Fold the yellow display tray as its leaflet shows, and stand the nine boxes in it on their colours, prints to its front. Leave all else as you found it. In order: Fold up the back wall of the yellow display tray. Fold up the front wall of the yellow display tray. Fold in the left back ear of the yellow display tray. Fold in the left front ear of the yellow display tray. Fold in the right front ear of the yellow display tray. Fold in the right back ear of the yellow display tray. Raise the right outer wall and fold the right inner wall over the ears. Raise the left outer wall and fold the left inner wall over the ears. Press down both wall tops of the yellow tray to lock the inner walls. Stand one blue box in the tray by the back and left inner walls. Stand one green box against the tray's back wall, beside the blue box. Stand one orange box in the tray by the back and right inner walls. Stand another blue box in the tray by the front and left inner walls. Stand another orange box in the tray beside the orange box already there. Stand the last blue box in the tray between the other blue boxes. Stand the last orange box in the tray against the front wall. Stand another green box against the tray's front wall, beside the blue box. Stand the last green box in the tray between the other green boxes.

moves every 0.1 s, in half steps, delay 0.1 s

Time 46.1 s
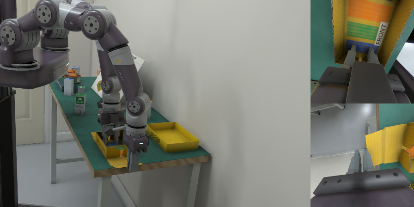C517 R493628489501600499458501591012e456513503 L467633542505599489409500459035e442513571

R491468515
R492472517
R491476519
R492482517
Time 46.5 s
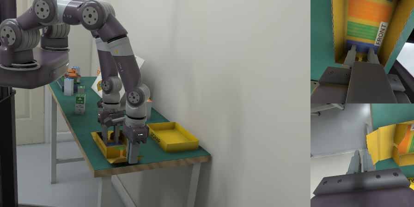C517 R491622491500600500458500591012e454507504 L467633542505599489409500459035e442513571

R500506496
R511534476
R514556468
R512562473
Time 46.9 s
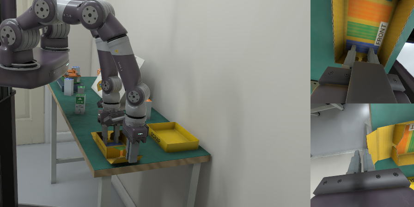C517 R492623490500600500458500591013e455509504 L467633542505599489409500459035e442513571

R507542486
hold
hold
R498498501
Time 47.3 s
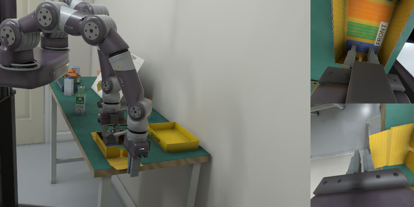C517 R494632487500600500458500591013e456518501 L467633542505599489409500459035e442513571

hold
R497498508
R495494513
R494480516
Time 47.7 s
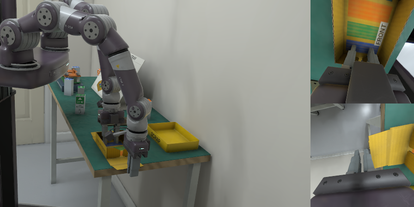C517 R493632487500600500458500591013e456518501 L467633542505599489409500459035e442513571

R492466517
R491462519503500503500
R491466519508500503500
R489470524513500505500
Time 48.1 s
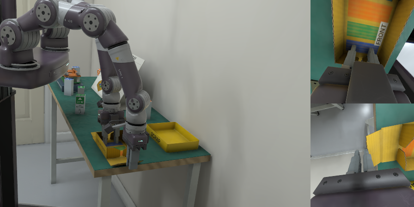C517 R492626490500600501458499591012e455512503 L467633542505599489409500459035e442513571

R486474528517500508500
R486480532519500509500
R483486536522500510503
R482492538523500512500
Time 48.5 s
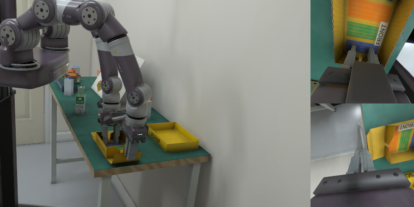C517 R489621496495599512458487590013e454508503 L467633542505599489409500459035e442513571

R482498538524500511505
R482498538524500511500
R482500538524500511510
R482502538524500511500
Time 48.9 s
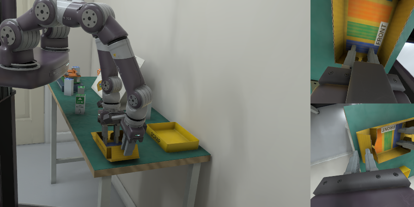C517 R486620504487595529460468586020e455510502 L467633542505599489409500459035e442513571

R483504536522500510514
R484502533517500508500
R485500531511500506495
R487498525
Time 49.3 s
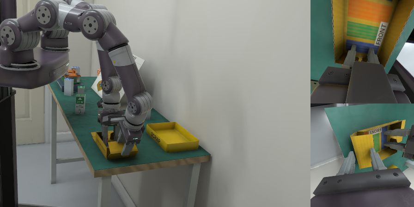C517 R482621510481589542463453580044e456514501 L467633542505599489409500459035e442513571

R490496522497500499483
R493504514486500493500
R498514505472500486496
R497522503465500485500
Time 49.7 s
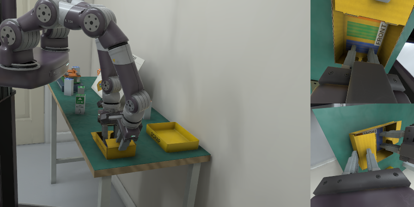C517 R480621516481589541463454581026e456512504 L467633542505599489409500459035e442513571

R498522505463500485505
R495520504459496496500
R497518503456496504504
R503514501469498498500
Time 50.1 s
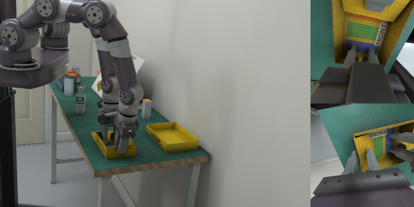C517 R479626516489598515459481589027e456507514 L467633542505599489409500459035e442513571

R504512498486500489497
R502508495494500476500
R501502493495500469488
R500500496498500479500
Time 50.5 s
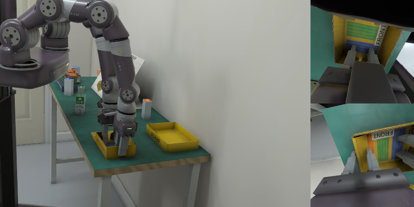C517 R480628516494600501458497591028e456507519 L467633542505599489409500459035e442513571

hold
hold
R500500496499500492496
R501500493496500486500
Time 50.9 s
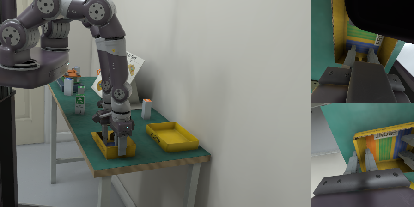C517 R480628515506600499458503591021e455505519 L467633542505599489409500459035e442513571

R501500493497498488500
R501502493498498494500
R501510493
R501516493
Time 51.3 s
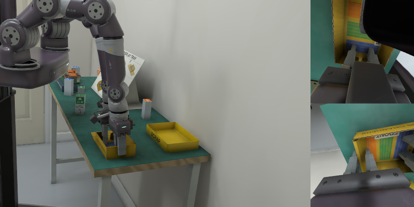C517 R481628515512599499458506591021e454505519 L467633542505599489409500459035e442513571

R501524493
R501530493
R501530493
R500528491498498501496
